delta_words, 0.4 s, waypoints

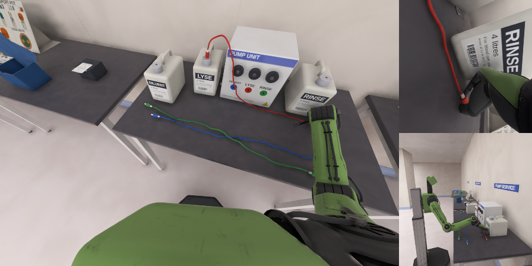R 582 535 390, 62 77 -15, 25 -1 97, 13, tips 14 27 124, 15 67 125, 6 44 74, -10 40 66. Base. Head 4 58. Camera 548, 0 85 53, 100 0 0

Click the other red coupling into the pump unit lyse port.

R down 3 tipaway 0 close 10t501507500i501492500m500500500r500500500 B500500500
